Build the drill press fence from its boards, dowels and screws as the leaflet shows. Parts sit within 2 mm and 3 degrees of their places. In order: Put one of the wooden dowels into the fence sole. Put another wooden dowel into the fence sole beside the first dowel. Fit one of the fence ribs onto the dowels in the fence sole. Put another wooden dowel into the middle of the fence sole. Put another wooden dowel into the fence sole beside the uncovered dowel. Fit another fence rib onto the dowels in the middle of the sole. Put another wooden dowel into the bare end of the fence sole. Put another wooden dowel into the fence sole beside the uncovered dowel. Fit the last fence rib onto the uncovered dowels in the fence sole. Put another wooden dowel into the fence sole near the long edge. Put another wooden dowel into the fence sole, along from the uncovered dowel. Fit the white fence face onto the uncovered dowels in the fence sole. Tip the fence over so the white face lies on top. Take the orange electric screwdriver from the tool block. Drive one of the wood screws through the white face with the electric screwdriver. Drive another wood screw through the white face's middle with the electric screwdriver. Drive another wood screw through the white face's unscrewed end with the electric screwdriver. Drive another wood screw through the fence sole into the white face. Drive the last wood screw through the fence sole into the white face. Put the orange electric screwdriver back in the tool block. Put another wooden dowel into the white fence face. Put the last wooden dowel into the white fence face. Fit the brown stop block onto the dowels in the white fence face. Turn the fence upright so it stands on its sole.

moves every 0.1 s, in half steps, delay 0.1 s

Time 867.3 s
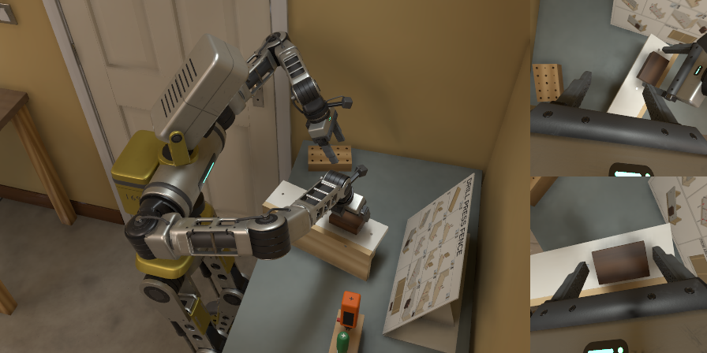C546 R540815515523591535584500445102e486744440 L533784544541590488472500404082e493747620

R500500500500500500460
R500500500500500500460
R500500500500500500460
R500500500500500500460
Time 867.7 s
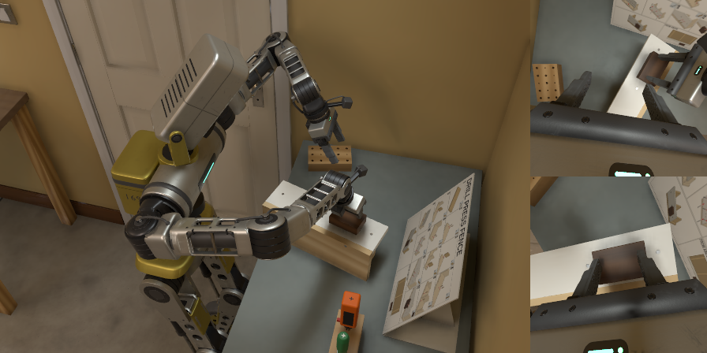C546 R540815515523591535584500445042e486744440 L533784544541590488472500404082e493747620

R500500500500500500473
hold
hold
R500502500
R500512500
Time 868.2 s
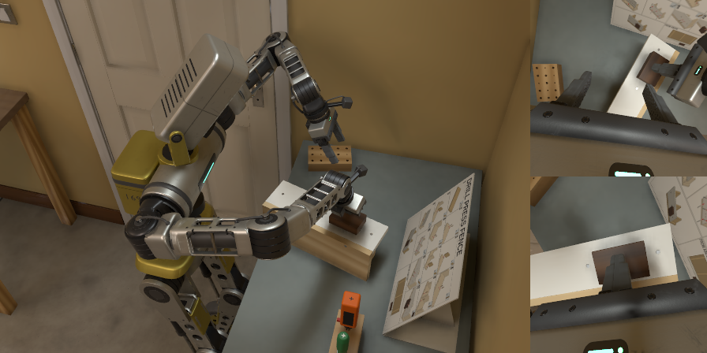C546 R540815515523591535584500445000e486744440 L533784544541590488472500404082e493747620

R500520500
R500524500
R500526500
R500536500
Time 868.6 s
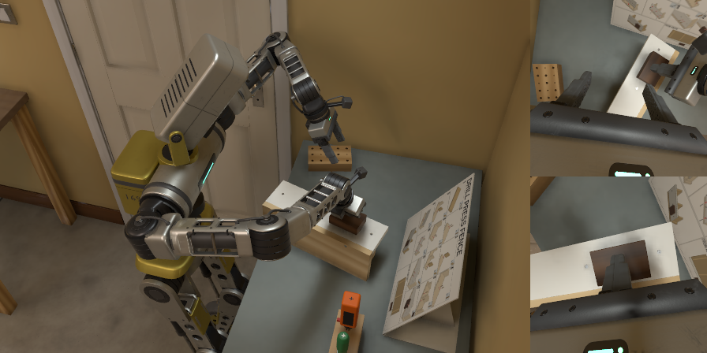C546 R540817515524590536584500445000e487745440 L533784544541590488472500404082e493747619

R500544500
R500544500
R500550500 L506502502
R500588500e509536516
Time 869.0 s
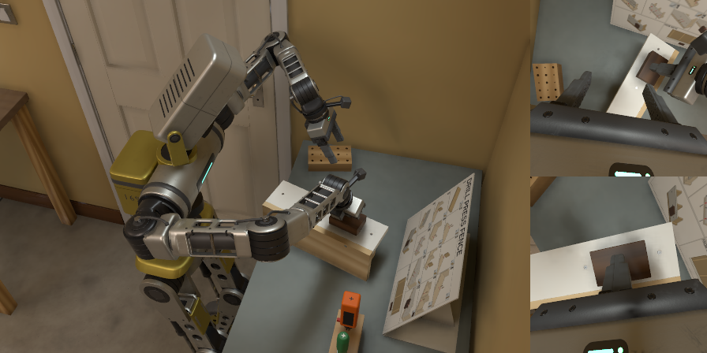C546 R540818515525590537584499445000e487746440 L533784544541590488472500404082e493747620

R500626500
R507504500499500502510
R509506501499500502505
hold
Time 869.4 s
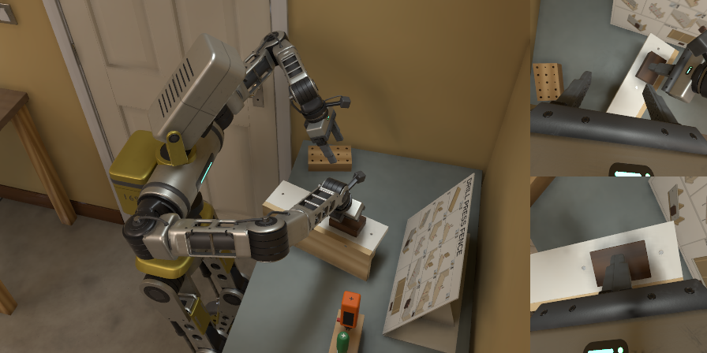C546 R541820515526589538583499445006e487746440 L533784544541590488472500404082e493747620

L504500501
hold
hold
R499490502 L502510501495502504500
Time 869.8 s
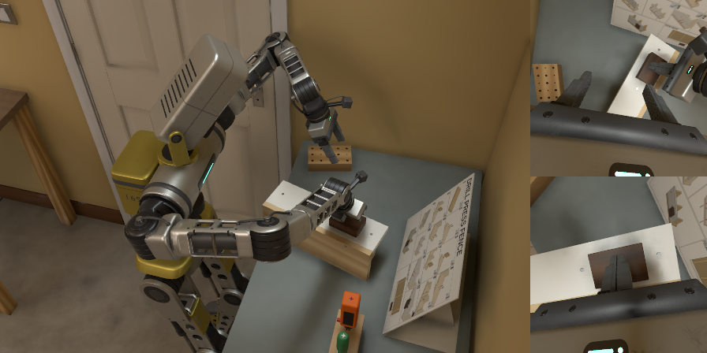C546 R541820515526589537583499445000e487747440 L533784544541590488472500404082e493747620

R499466502 L502520501490504508500
R499446502500502500500 L503530507484508513500
R500440497496506499500 L503540507477512518500
R492438477493512500500 L503546507472512522500
